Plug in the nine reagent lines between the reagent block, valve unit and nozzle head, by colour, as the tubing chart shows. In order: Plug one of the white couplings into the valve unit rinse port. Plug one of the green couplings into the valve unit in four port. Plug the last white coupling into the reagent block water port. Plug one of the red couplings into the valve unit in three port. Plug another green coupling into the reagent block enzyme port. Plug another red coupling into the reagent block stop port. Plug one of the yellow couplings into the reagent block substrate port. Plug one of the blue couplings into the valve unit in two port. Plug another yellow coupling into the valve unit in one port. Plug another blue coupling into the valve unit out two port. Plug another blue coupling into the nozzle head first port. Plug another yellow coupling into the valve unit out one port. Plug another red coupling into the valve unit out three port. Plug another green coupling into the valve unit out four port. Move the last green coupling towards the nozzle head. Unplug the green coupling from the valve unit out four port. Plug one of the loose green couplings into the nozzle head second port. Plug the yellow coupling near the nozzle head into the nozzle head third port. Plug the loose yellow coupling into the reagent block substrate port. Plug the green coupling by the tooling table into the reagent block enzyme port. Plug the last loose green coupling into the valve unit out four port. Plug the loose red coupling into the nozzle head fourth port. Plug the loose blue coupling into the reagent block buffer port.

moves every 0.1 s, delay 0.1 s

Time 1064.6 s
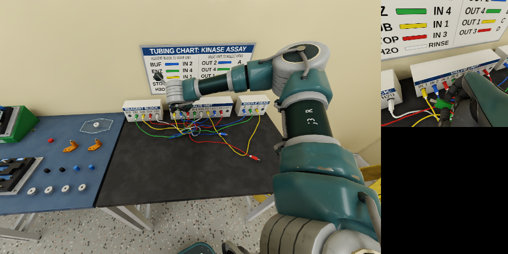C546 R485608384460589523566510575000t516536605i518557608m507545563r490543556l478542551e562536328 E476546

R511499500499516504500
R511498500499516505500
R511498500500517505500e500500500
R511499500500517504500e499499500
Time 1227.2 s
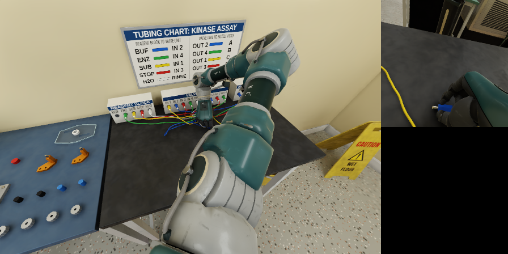C546 R528625373528596501480507402000t513536624i518558626m507545562r490544555l478542551e552533341 E428546

R505500496500504500500
R505500496500505500500
R505499495500505500500
R505499495500505500500
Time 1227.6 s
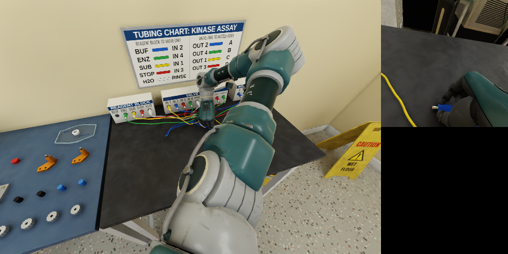C546 R530625371528596499473507404000t513536624i518558626m507545562r490544555l478542551e554531340 E428546

R505499496500505500500
R505500496500505500500
R505500496500505500500
R505499496500505500500
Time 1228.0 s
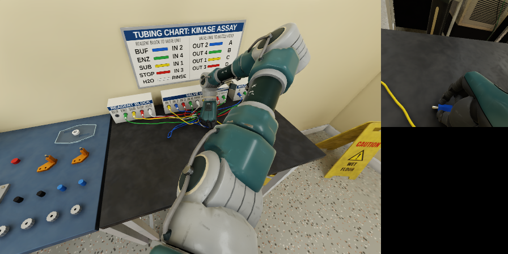C546 R532625370528596497466507406000t513536624i518558626m507545562r490544555l478542551e555530339 E428546

R505499496500505500500
R504499496
hold
hold
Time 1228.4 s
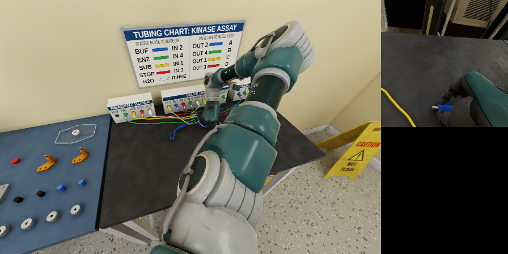C546 R534625369528596495461507408000t513536624i518558626m507545562r490544555l478542551e556529338 E428546

hold
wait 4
R500500499501501500500
R502499497
R504499496500502500500
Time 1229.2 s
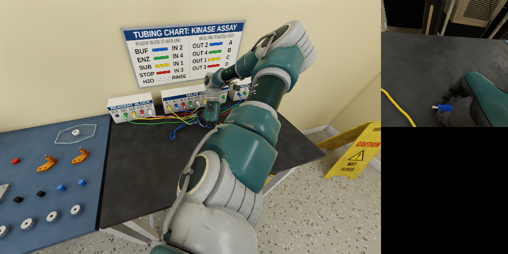C546 R534625369528596496460507409000t513536624i518558626m507545562r490544555l478542551e556529337 E428546

R504499495
R504499496500502500500
R504498495500502500500
R505498495500502500500
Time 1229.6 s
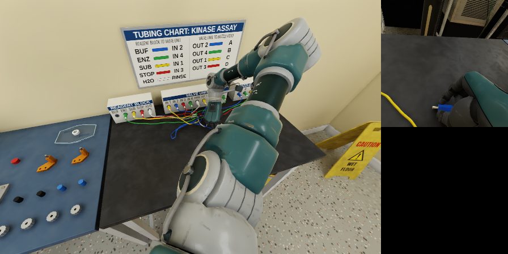C546 R536624367527596494457507410000t513536624i518558626m507545562r490544555l478542551e557527336 E428546

R504499495500502500500
R504499495500502500500
R504499495500502500500
R505499496500502500500
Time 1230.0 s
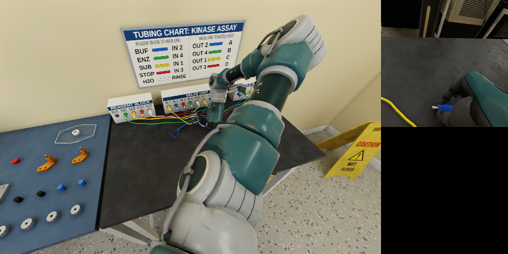C546 R538624365527596494455507411000t512536624i518558626m507545562r490544555l478542551e558526335 E428546

R505499496500502500500
R504499495500502499500
R504499495500502499500
R504499495500502500500
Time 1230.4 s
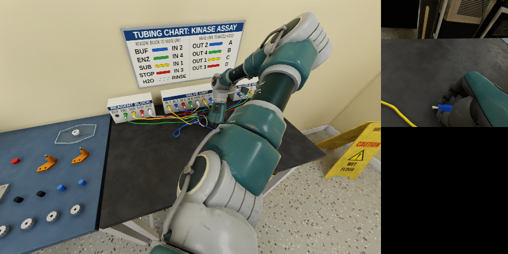C546 R540624364528596493452507413000t512536624i518558626m507545562r490544555l478542551e559525334 E428546

R504499495500502501500
R504499495500502500500
R504499496500502500500
R504499496500502500500
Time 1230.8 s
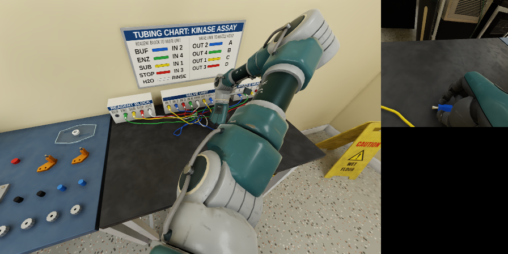C546 R542624362527596492449507414000t512536624i518558626m507545562r490544555l478542551e560524332 E428546

R504499495500502500500
R505499495500502500500
R505498495500502500500
R504499495500502500500e504502497
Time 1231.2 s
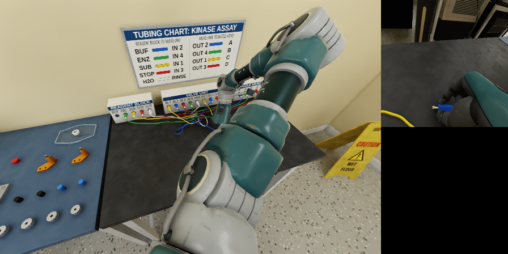C546 R544623361526596491447507416000t512536624i518558626m507545562r490544555l478542551e561523331 E428546

R504499495
R504499495500502499500
R505499496
R505499496500502500500
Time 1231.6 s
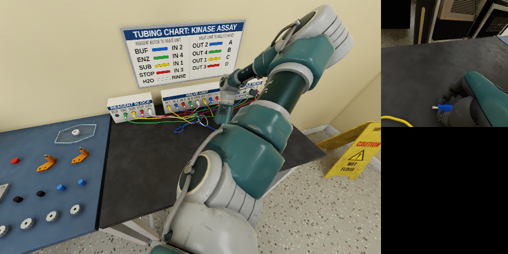C546 R546623359527596490444507417000t512537624i518558626m507545562r490544555l478542551e562522329 E428546

R504499495501502500500
R504499495501502500500
R504499495500502500500
R504499495500502500500
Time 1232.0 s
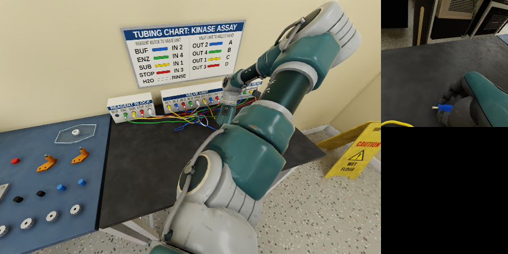C546 R548623358526596490442507419000t512537624i518558626m507545562r490544555l478542551e563521328 E428546

R504499495500502500500
R505498495500502500500
R504499495500502500500
R504499495500502500500
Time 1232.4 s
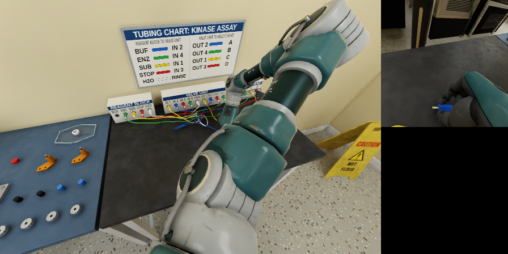C546 R550622356526596489440507421000t512537624i518558626m507545562r490544555l478542551e564520326 E428546

R504499496500502500500
R505499496
R504499496
R504499496
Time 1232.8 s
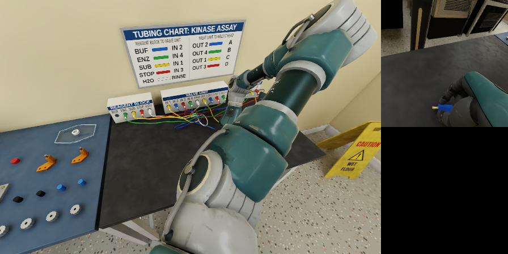C546 R552622355526596489438507422000t512537624i518558626m507545562r490544555l478542551e565519325 E428546

R504500496
R504500496
R504500496
R505499495
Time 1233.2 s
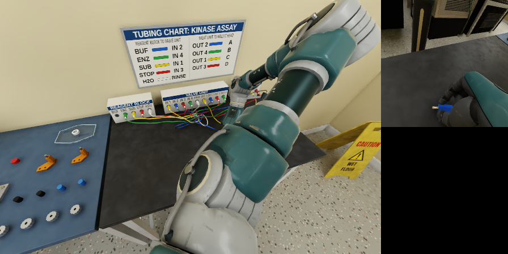C546 R554622353526596489438507422000t512537624i518558626m507545562r490544555l478542551e566519324 E428546

R505499495
R505499496
R504500496
R504500496
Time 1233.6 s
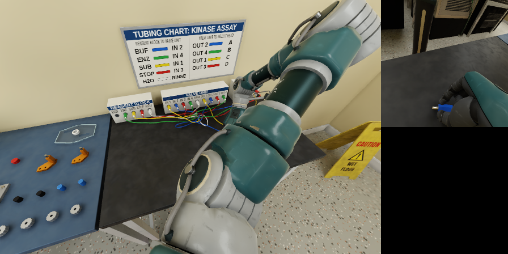C546 R556622352526596489438507422000t512537624i518558626m507545562r490544555l478542551e566518323 E428546

R505499496
R505499496t506521493i501480492m500500501r500500501
R505499495t507525490i502476489e504504499
R504500496t506520493i502481493
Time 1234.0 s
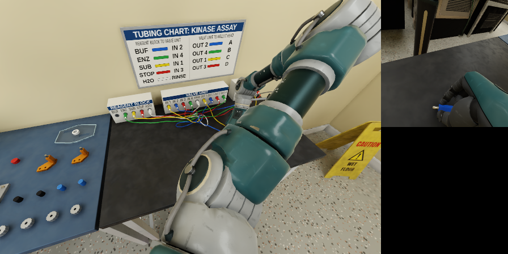C546 R558622351526596489438507422000t512536624i516558626m507545563r490543556l478542551e567518322 E428546

R505499496
R505499495t506523491i504477490
R504499495t506527488i505473487
R504500496t507531486i506470485
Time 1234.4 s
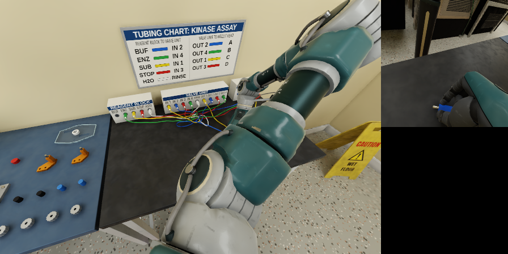C546 R560622349526596489438507422000t512537624i518558626m507545563r490543556l478542551e568517320 E428546

R505500496t507534483i504468482
R505500496t509537481i506465479
R505499495t509538480i507463478
R505499495t511538480
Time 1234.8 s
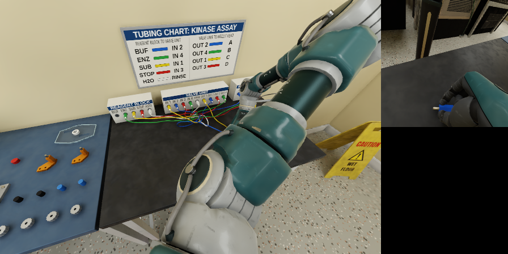C546 R562622348526596489438507422000t509537624i517557625m507545563r490543556l478542551e569517319 E428546

R505499495
R505500496
R505500496
R505500496
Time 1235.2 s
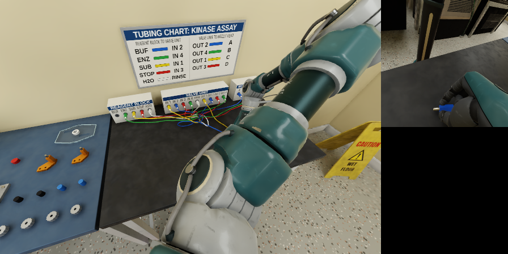C546 R564622347526596489438507422000t509538624i517557625m507545563r490543556l478542551e569516318 E428546

R505499495
R504499496t513537480i507465479
R503500496t512530486i505472485m500500499r500500499
R504500496t511523492i503479491m500501498r500500498l500501499
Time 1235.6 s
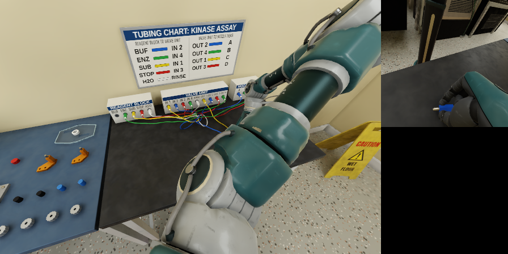C546 R566622345526596489438507422000t509537624i517557625m507545563r490543556l478542551e570516317 E428546

R504499496t511519494i503482493m500500499r500500499l500500499
R504499497t510519493
R504499496l500500501
R504499496
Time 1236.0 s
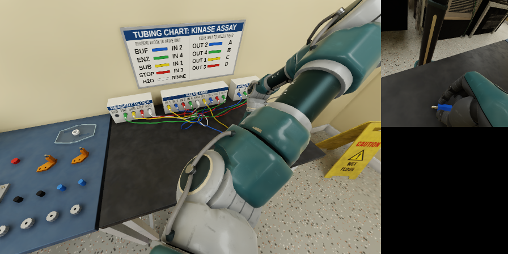C546 R569622344526596489438507422000t514536625i519558626m507545562r490543555l478542550e570515316 E428546

R504500496t505520493m500500501
R504500496
R503499497
R501499498
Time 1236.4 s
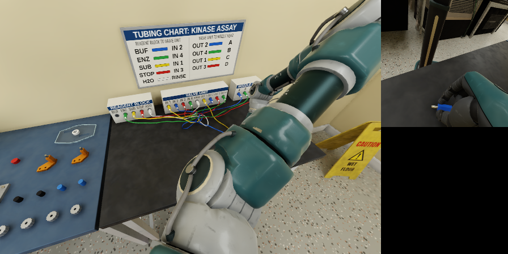C546 R571622343526596489438507422000t514536625i519558626m507545563r490543555l478542551e571515315 E428546

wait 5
R498499499
hold
hold
hold
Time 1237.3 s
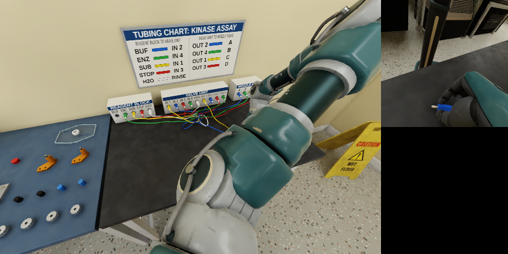C546 R570622343526596489438507422000t514536625i519558626m507545563r490543555l478542551e571515315 E428546

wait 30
R501500499
R504500499
R505499499
R505499499500499500500
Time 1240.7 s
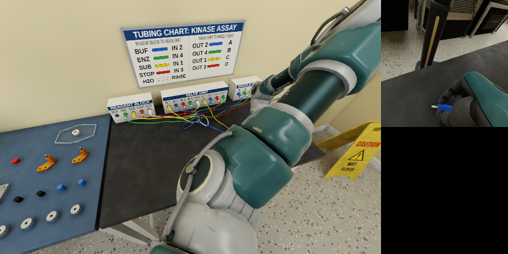C546 R572622343526596489438507422000t514536625i519558626m507545563r490543555l478542551e571515315 E428546

R505499499
R505500499499499500500e503506501
R505500499
R505499499
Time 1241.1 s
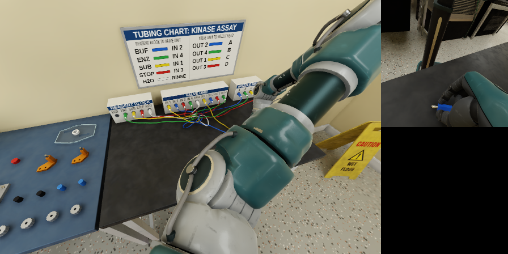C546 R575622343525596488439506421000t514536625i519558626m507545563r490543555l478542551e572516315 E428546

R505499499
R505499499500499500500
R505500499
R505500499
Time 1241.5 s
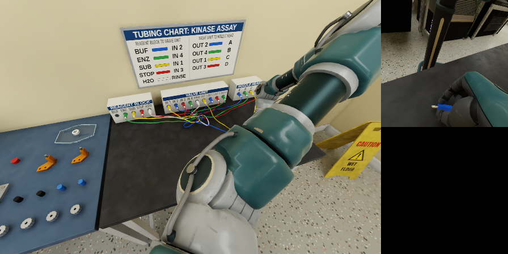C546 R577622343525596488440506420000t514536625i519558626m507545563r490543555l478542551e572516315 E428546

R505499499500499499500
R505499499
R505499499
R504500499
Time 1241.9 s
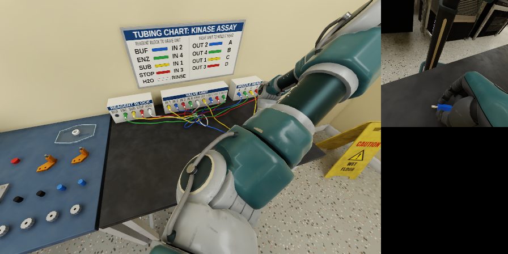C546 R580621343526596488440507420000t514536625i519558626m507545563r490543555l478542551e572517314 E428546

R504500499500499500500
R505500499
R505499499
R505499499
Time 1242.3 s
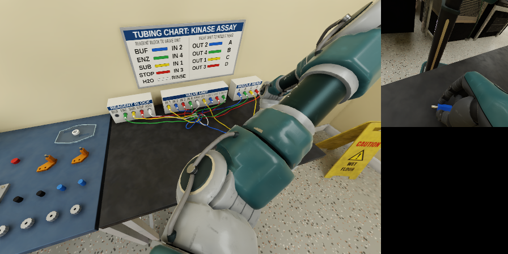C546 R582622342526596488441506419000t514536625i519558626m507545563r490543555l478542551e573517314 E428546

R505499499500499500500
R505500499
R504500499
R504499499
